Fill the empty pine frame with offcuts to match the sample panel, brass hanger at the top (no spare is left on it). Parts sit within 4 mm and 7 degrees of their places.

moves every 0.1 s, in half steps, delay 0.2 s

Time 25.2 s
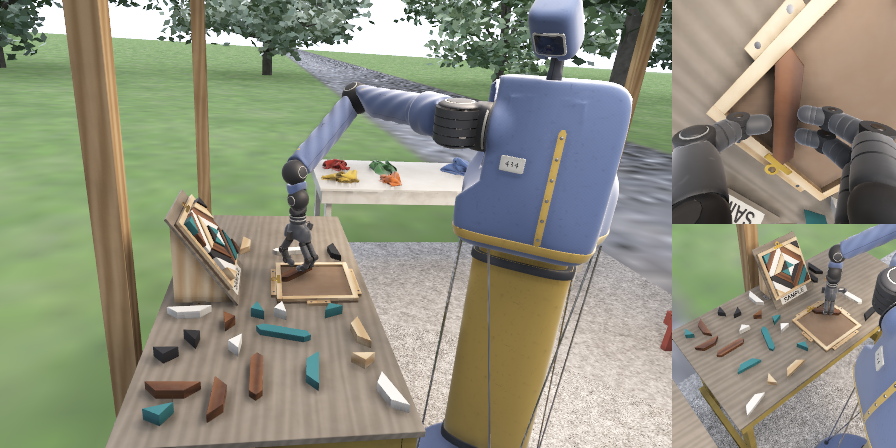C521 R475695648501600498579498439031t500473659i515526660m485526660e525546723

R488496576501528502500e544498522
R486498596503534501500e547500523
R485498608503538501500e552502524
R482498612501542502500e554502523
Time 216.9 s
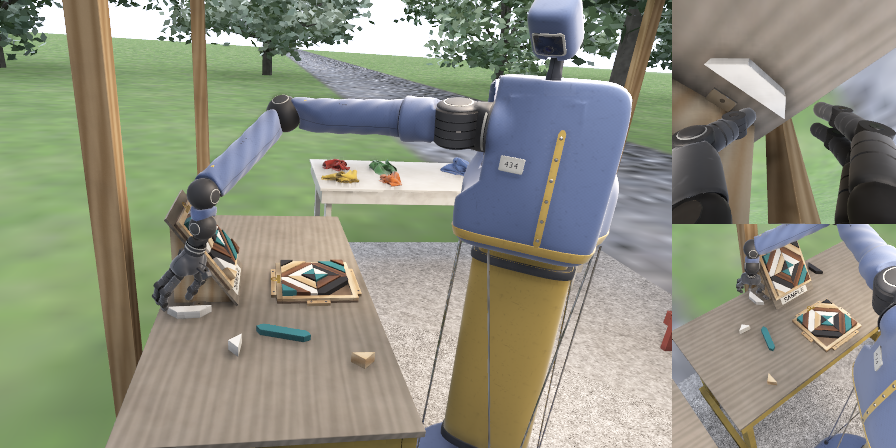C521 R390688568464593505444483419075t500451677i515548678m485548678e463555650

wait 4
R504494502500502500500
hold
hold
R504496502
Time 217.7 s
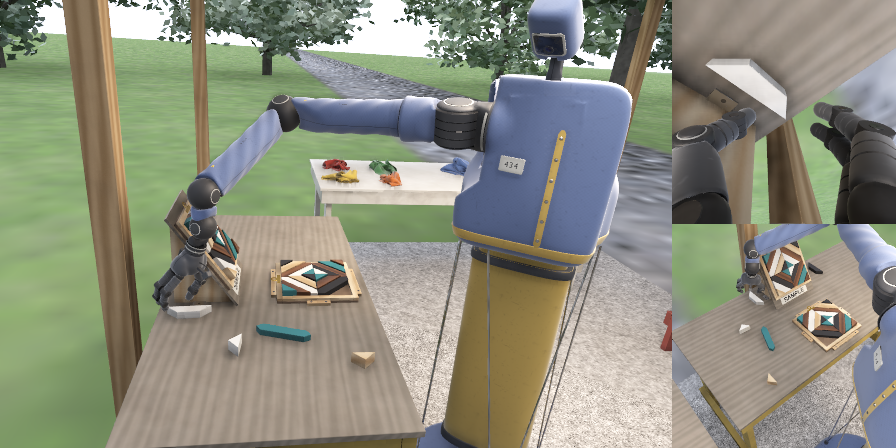C521 R390688568465593505443483419075t500451677i515548678m485548678e463555650

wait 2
R503502501
R501510502
R501516502
R503518501
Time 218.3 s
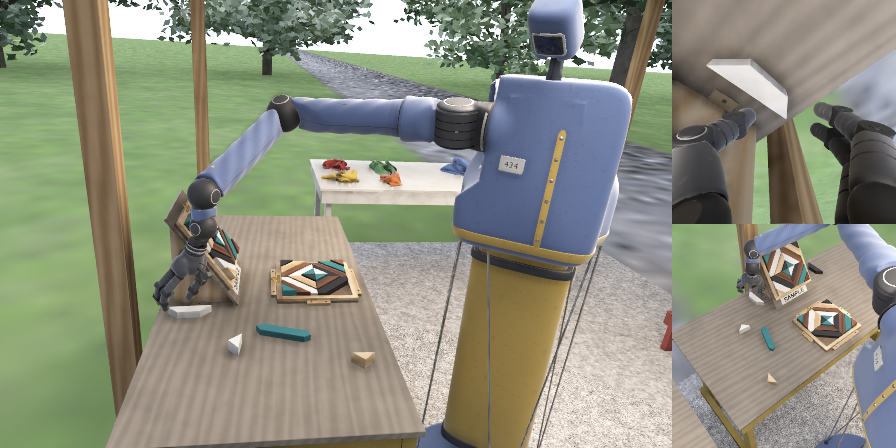C521 R390688568465593505443483419075t500451677i515548678m485548678e463555650

R503520501
R503520501
R503514501
R504508500
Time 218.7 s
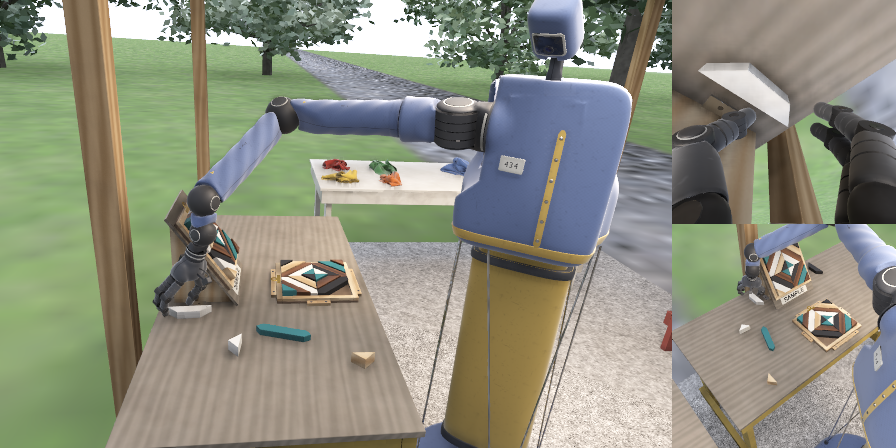C521 R389694568465593505443483419075t500451677i515548678m485548678e462556648

R505500492
R507496484
R508496479
R508496479
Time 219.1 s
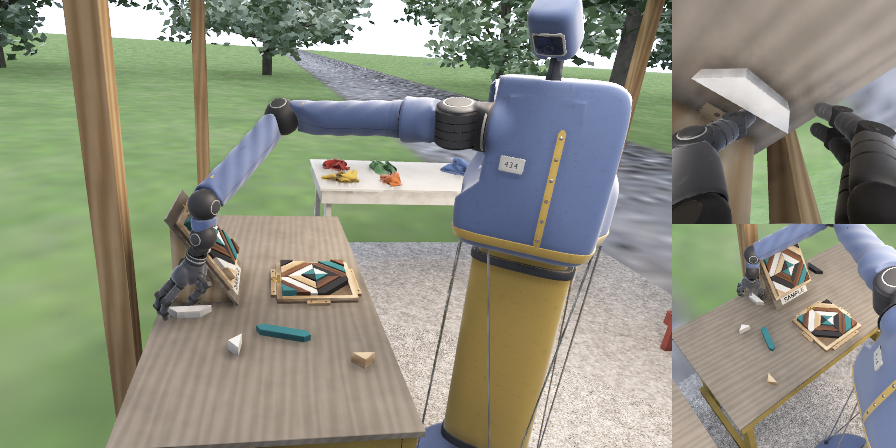C521 R390696567465593505443483419075t500451677i515548678m485548678e462557646

R508496479
R506494480
R505492490
R503490501
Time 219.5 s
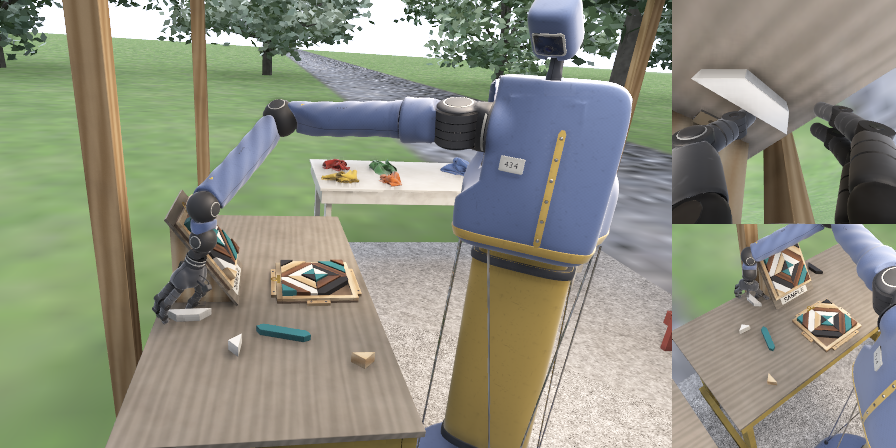C521 R391696563465593505443483419075t500451677i515548678m485548678e461558643

R502490503
hold
hold
hold
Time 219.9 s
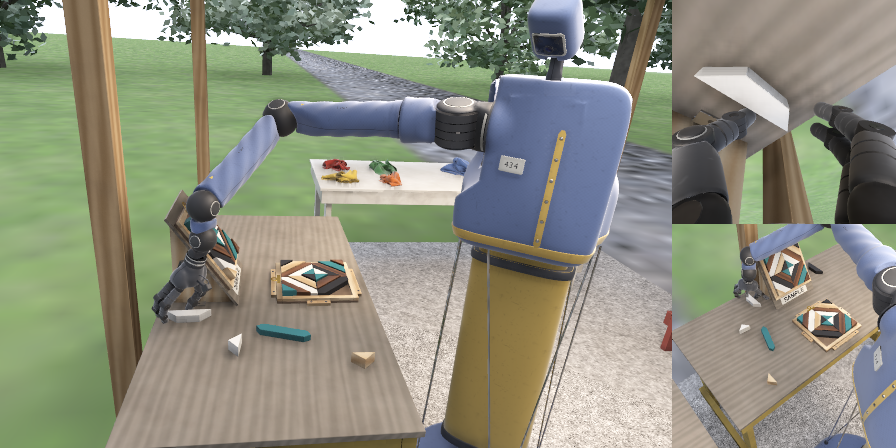C521 R391695562465593505443483419075t500451677i515548678m485548678e461558643

R503490501t500507492i500492490m500492491
R503482498500498500500t500511486i500488484m500488485
R510464489500490496500t500512484i500488484m500487484
R516452481499482491500t500510489i500489490m500489490
R523456469501468486500t500507494i500491496m500491496
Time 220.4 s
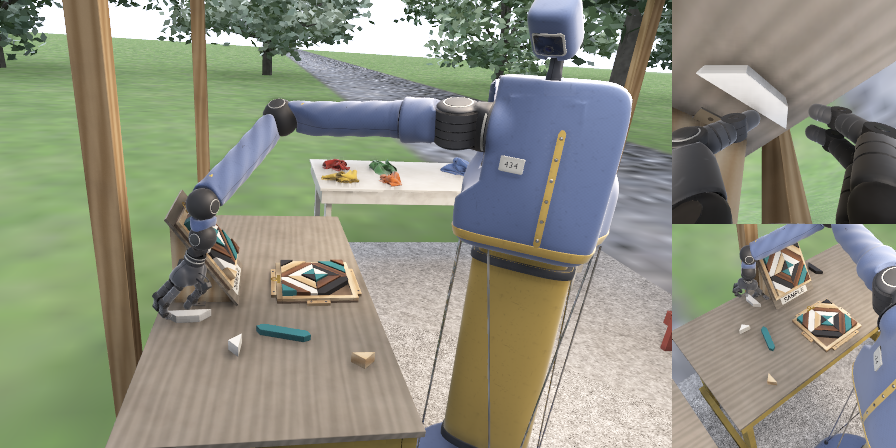C521 R391693561465594505445483418055t500460667i515537666m485538667e461557644

R529466463501452478500t500504498i500497499m500497499
R529480478505438474500t500503500i500496500m500496500
R523492502508432471500t500503500e492494479
R514504527509436473500t500494504m500497499
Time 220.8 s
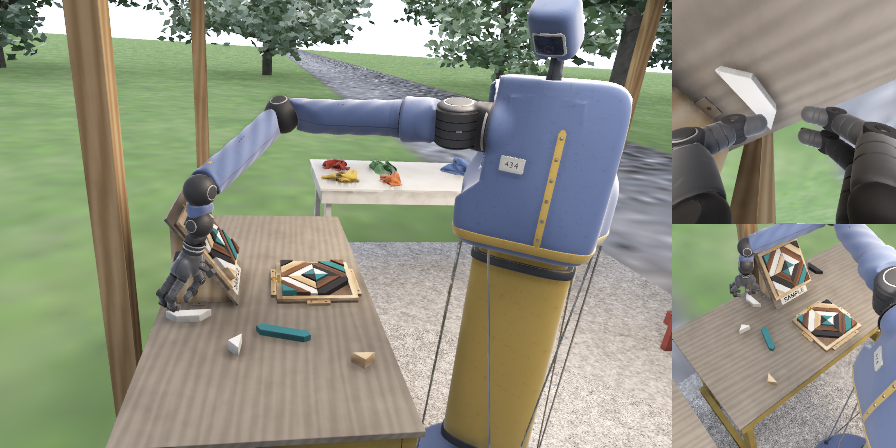C521 R396685554477597497468489406038t500469658i515529660m485529660e462555646

R506514543511444477500t500502500m500499500
R502532546510460482500
R502538534505476490500
R501530521504488495500
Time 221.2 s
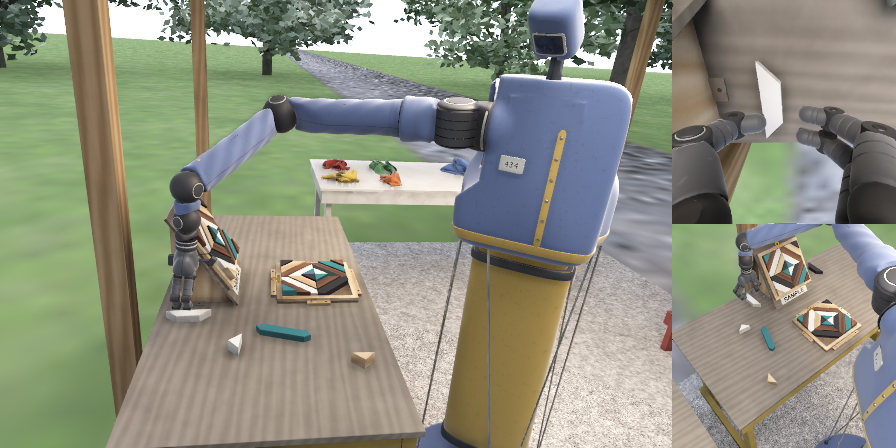C521 R399687560496600498512499401036t500468660i515526660m485526660e461555643

R502516508
hold
hold
R503496501
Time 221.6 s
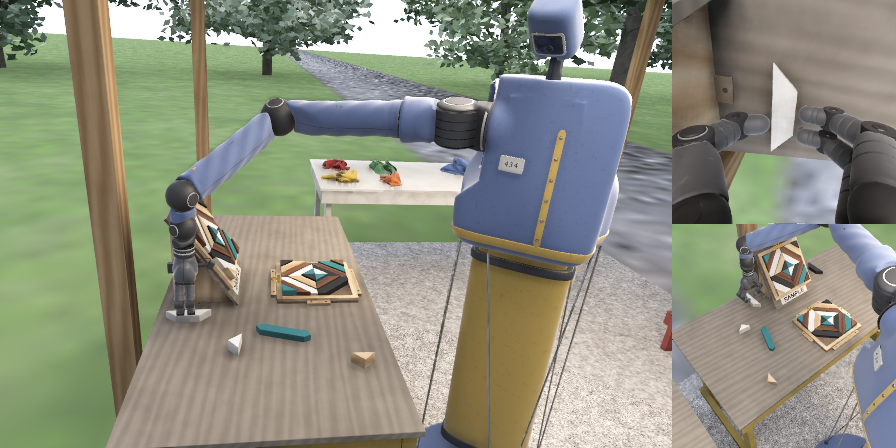C521 R399694564500600500519500402033t500471659i515526660m485527660e460556640

hold
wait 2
R504510502
R504522502499500503500
R504520502
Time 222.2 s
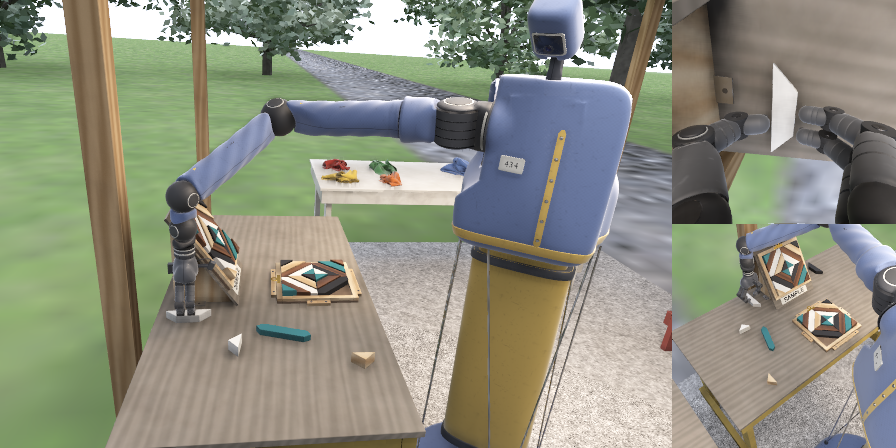C521 R399694564500600500519500402033t500471659i515526660m485527660e460557640

R504510502t500504500i500496500m500495500
R503502501i500495500
R503498501t500504500i500495500m500495500
R503498501t500499500i500495500m500498500
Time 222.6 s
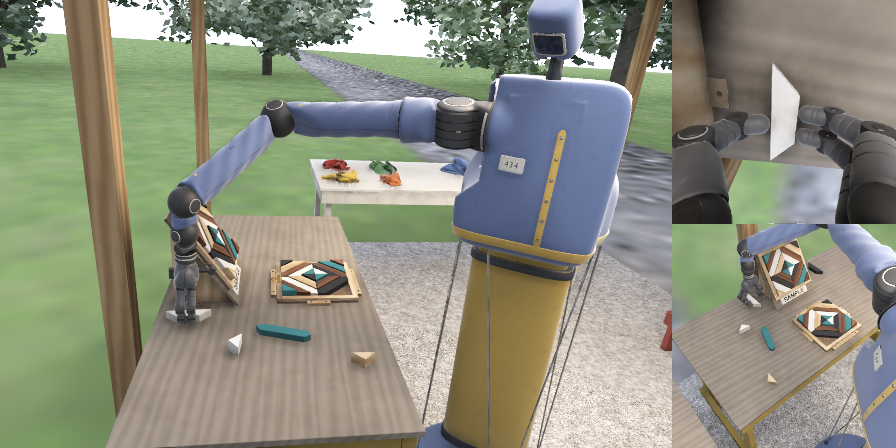C521 R399698564499600500519500402032t500472659i515526660m485526660e460558639

R502498499t500502499i500498499m500498499
R503494489t500504498i500497498m500496498
R504488479t500503499i500499499m500498499
R504484472t500504498i500498499m500497499
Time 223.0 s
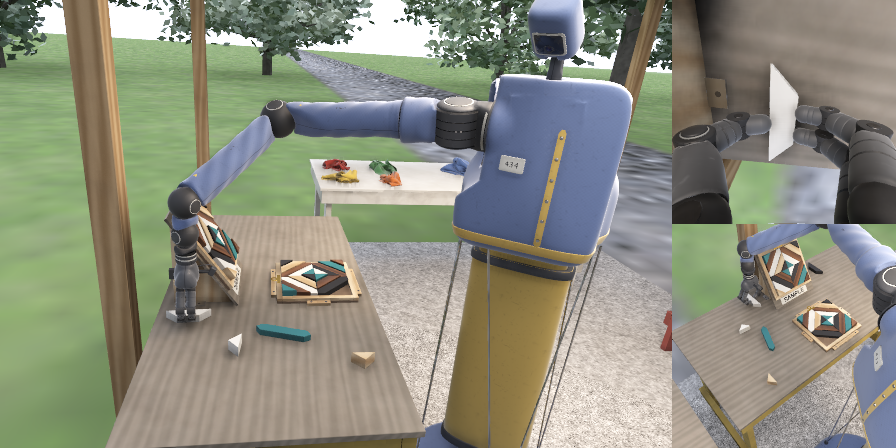C521 R399699564499600500519500402026t500473659i515522660m485522660e460558639

R504484472t500505498i500497499
R504484472m500496499
R503486475
R503486475t500506497i500495498m500495498
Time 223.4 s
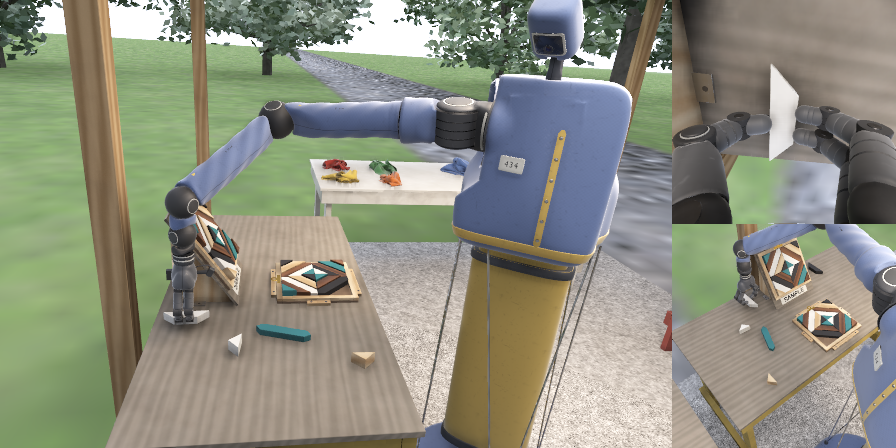C521 R399697559499600500519500402026t500474659i515522660m485522660e459558636

R505484474
R504484472t500507497m500494498e493500469
R505484474e494496471
R504484483t500508496i500494498m500493497
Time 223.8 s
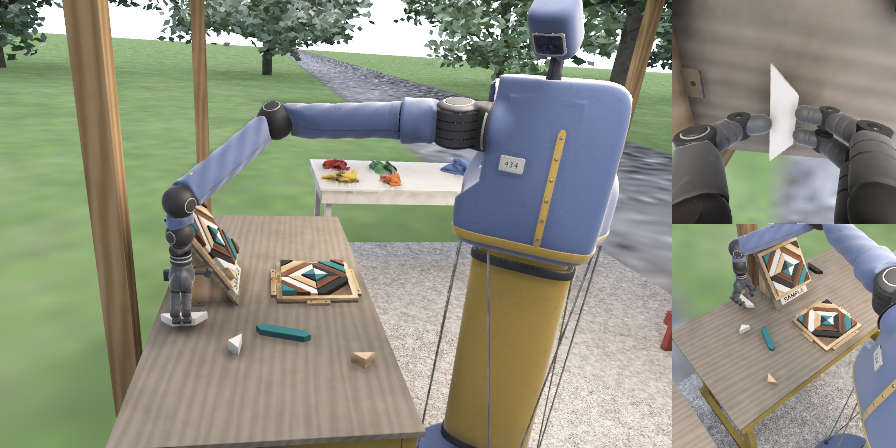C521 R399694552499600500519500402025t500474659i515522660m485522660e458558632

R505480497
R509472504500498500500t500509495i500493497m500492496
R520466506
R539470509500494500500
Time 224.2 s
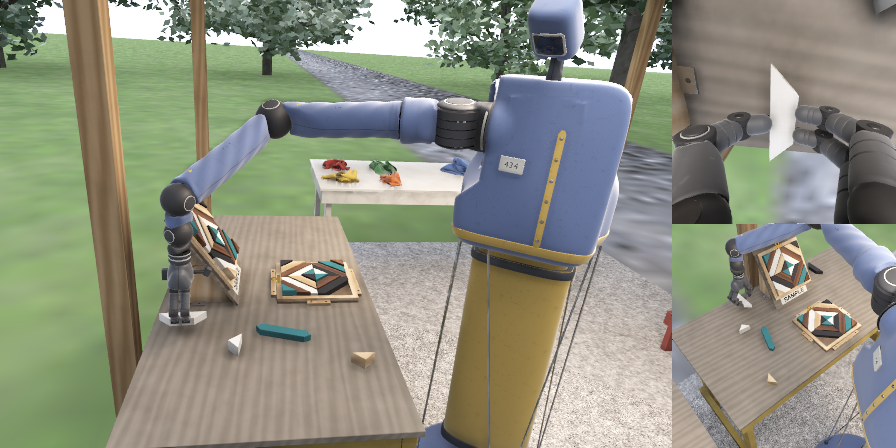C521 R400691549498600500519500402025t500474659i515522660m485522661e457557630

R558482514500490500500
R579490522500488500500
R601496530502486499500
R617496538502482499500
